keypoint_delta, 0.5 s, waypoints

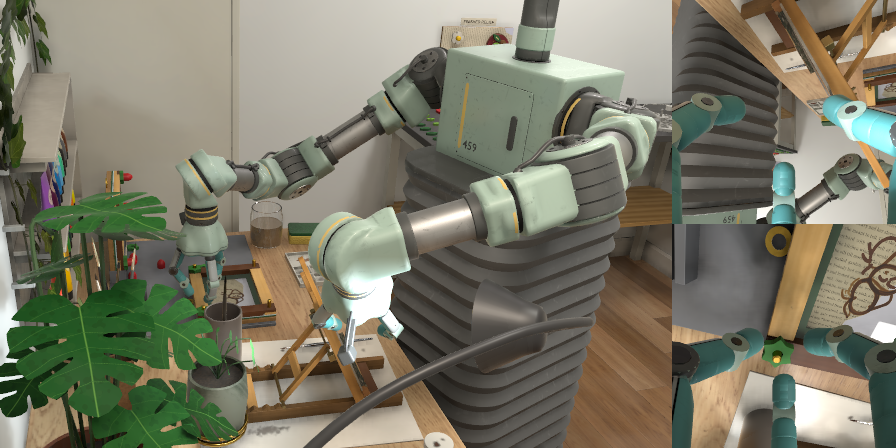R -216 686 1158, 0 100 0, 100 0 2, 34, tips 0 -25 147, 21 12 146, -22 13 146. L 70 528 849, 13 74 65, -91 36 -22, 61, tips 0 39 147, 33 -19 146, -33 -19 146. Base. Camera 763, 3 42 91, 100 -6 0

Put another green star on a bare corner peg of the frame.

R482498558493500510499501482t500500500i500500500m500500500 L499499502497503498505499500t500500500i500500500m500499500 B500500500
